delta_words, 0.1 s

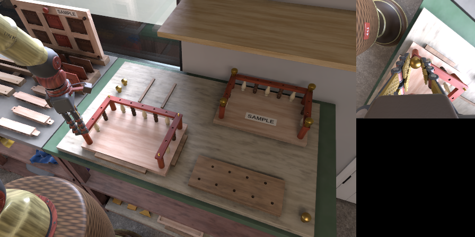R -376 675 530, 0 100 0, -25 0 97, 24. Camera 1623, -4 77 63, 100 5 0

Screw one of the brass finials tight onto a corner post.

R up 1 cw 28 close 11
